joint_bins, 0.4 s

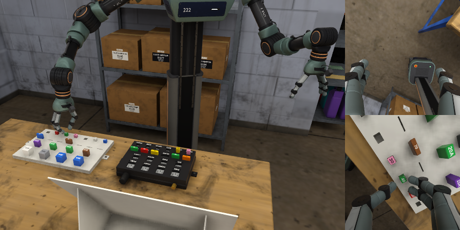R joints -24 61 70 66 -52 37, 285 -660 34, 6 -9 -99, 57 -82 11, 22, tips 0 -20 145, 12 19 146, -12 19 146. L joints 22 20 93 21 -115 91, 511 352 204, 0 0 -100, 0 -100 0, 126, tips 0 75 145, 12 -74 147, -12 -74 147. Torso joints 916. Base. Camera 1396 -466 678, -85 22 -48, 24 97 1

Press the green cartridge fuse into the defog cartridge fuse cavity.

138 118 118 121 126 120 17 128 131 128 128 124 128 128 125 128 128 128 128 128 128 128 255 128 128 128 128 128 128 128 128 128 128 128 128 128
